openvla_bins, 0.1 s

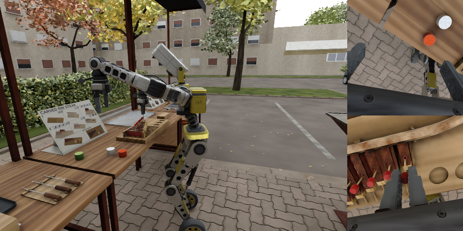R -247 -23 1528, -1 96 28, 29 -27 92, 11. L -348 -39 928, 1 97 26, -4 -26 97, 110. Base. Camera 518, -1 -97 -26

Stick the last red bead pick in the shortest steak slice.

128 132 128 128 128 128 17 128 128 128 128 128 128 255 128 128 128
